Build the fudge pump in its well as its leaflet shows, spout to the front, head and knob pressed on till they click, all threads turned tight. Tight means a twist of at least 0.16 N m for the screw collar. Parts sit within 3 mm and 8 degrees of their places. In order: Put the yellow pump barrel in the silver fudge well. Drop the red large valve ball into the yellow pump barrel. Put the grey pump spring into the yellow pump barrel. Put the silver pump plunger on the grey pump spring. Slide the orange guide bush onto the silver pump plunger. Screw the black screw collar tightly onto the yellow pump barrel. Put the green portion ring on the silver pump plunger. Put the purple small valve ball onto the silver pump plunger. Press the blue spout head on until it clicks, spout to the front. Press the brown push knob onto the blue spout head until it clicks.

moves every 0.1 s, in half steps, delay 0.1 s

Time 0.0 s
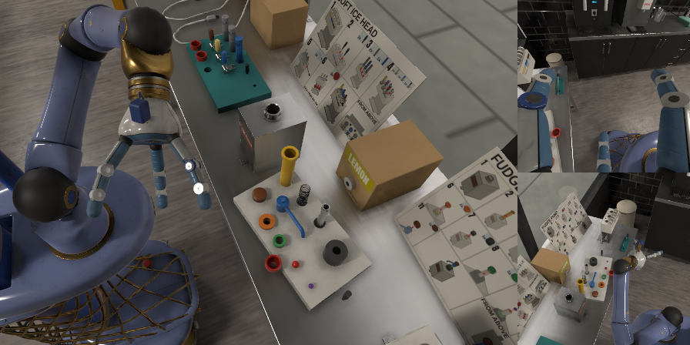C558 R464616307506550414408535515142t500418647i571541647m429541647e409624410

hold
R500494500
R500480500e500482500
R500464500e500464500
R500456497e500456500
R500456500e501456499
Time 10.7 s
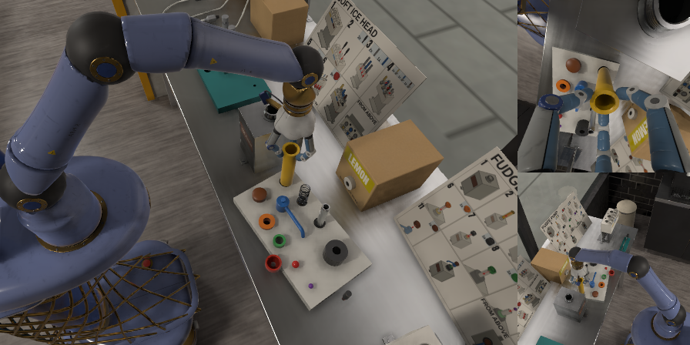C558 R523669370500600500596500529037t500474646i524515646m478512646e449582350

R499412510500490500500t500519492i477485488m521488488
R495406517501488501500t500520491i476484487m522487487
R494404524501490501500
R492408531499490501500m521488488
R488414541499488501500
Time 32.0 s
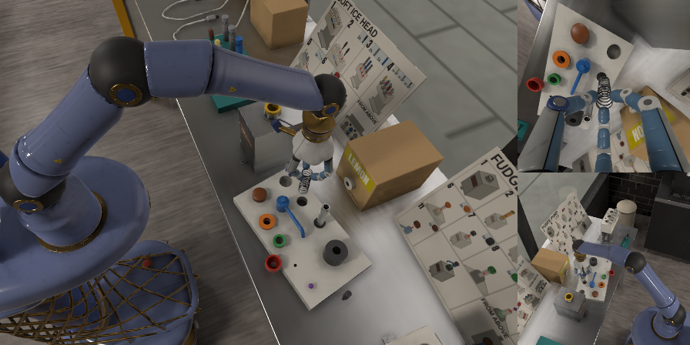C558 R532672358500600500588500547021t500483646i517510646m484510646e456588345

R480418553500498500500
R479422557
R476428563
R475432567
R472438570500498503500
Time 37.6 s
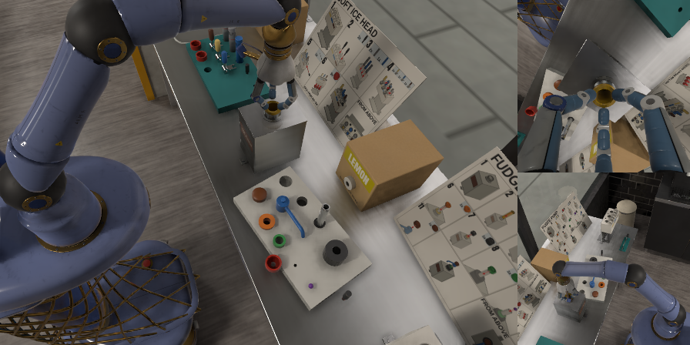C558 R513660401498600500586502551030t500478646i520512646m480512646e445583361

R501480496500504500500t500498500
R512474476
R526472450
R536486430
R540504417499498499500
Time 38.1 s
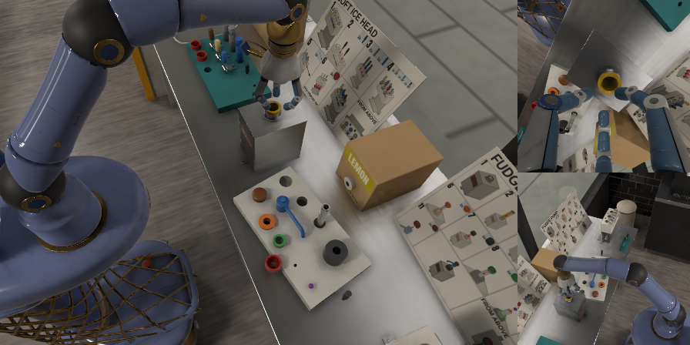C558 R516655395498600500587502549038t500473646i523514646m477514646e446582358

R543518414
R542524415500498497500
R543528417
R542532415500498500500
R542536418
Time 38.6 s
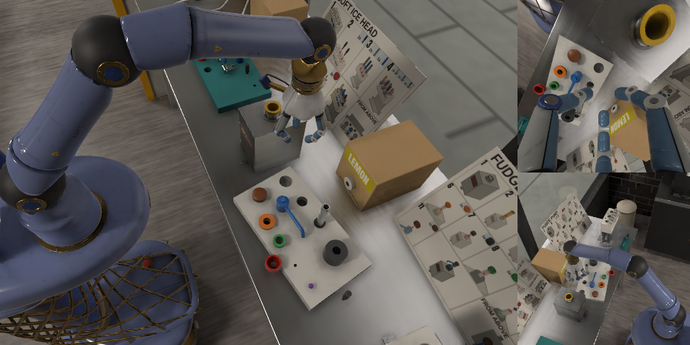C558 R528659372499600500586501551038t500473646i523514646m477514646e451584349

R540538420500498497500
R539542421
R539544424499498499500
R536544433
R530540443
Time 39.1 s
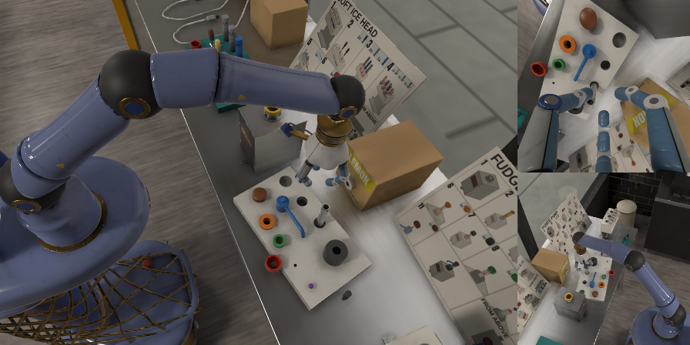C558 R538669351500600500585500552038t500473646i523514646m477514646e460592341

R520530458500498497500
R511518474
R504508490
hold
hold
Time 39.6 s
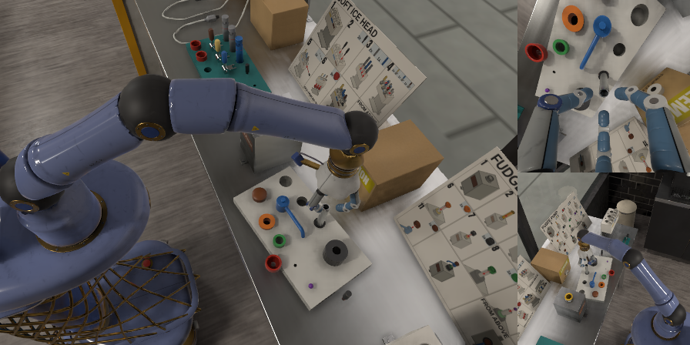C558 R544678339500600500584500554038t500473646i523514646m477514646e465597337

hold
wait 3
R500514500t500501500i499499500m501499500
R497528500t500505499i494497498m506496498
R497538500t500501500i499499500m501499500
R500540500
